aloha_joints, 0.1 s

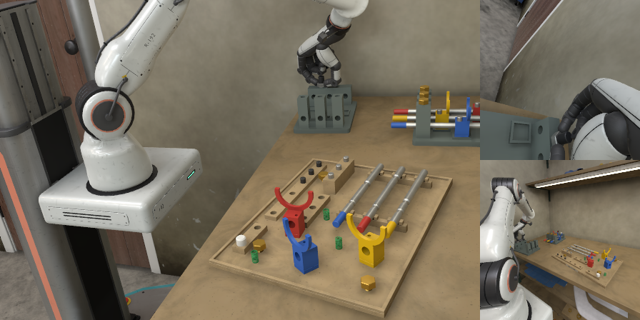R joints -42 39 74 13 91 -154, 440 519 67, 9 17 -98, -89 46 0, 8, tips 24 44 155, 25 85 157, 9 62 105, -14 57 94, -30 56 85. Torso joints 429. Base. Camera 766 -903 541, -36 83 -42, 93 34 -13
[-0.726, 0.681, 1.283, 0.221, 1.587, -2.696, 0.06, 0.024, 0.044, 0.155, 0.025, 0.085, 0.157, 0.009, 0.062, 0.105, -0.014, 0.057, 0.094, -0.030, 0.056, 0.085, 0.429, 0.000, 0.000, 0.000]

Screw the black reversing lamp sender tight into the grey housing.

[-0.725, 0.611, 1.395, 0.320, 1.415, -2.540, 0.03, 0.025, 0.048, 0.153, 0.026, 0.081, 0.155, 0.009, 0.062, 0.104, -0.014, 0.057, 0.094, -0.030, 0.056, 0.084, 0.429, 0.000, 0.000, 0.000]
